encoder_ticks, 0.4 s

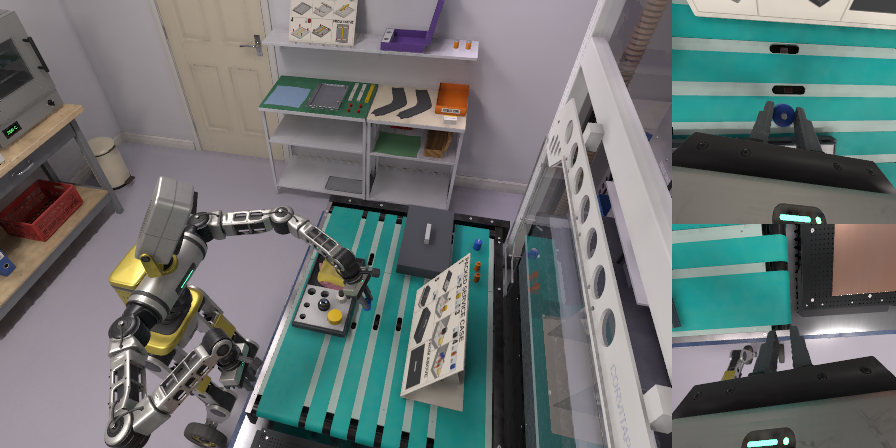R joints 96 58 -72 116 -90 101 47, 426 -239 182, 26 0 -97, 17 -98 5, 18. L joints 94 22 -95 52 -94 67 21, 677 173 90, 40 -7 -91, -19 -98 -1, 29. Torso joints 412. Base. Camera 848 -677 1370, -21 67 -71, 96 27 -4
3136,2709,1223,3368,1021,3197,2583,18,3112,2295,973,2637,977,2810,2285,29,412,0,0,2048

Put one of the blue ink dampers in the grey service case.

3135,2710,1223,3368,1020,3196,2582,18,3184,2447,988,2896,1001,2877,2303,25,412,0,0,2048
